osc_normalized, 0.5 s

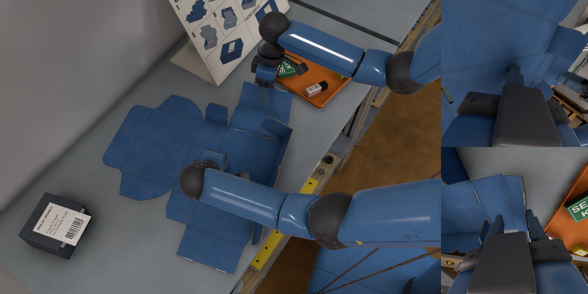R 532 -220 863, 0 11 -99, 4 -99 -11, 51. L 577 11 815, 4 -65 -76, 2 -76 65, 0. Base. Camera 324 530 1818, 23 -48 -85, -92 -38 -4

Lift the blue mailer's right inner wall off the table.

[-0.011, 0.111, 0.041, -0.192, -0.076, -0.005, 0.72, 0.000, 0.000, 0.000, 0.000, 0.000, 0.000, 1.00, 0.000, 0.003, 0.000]
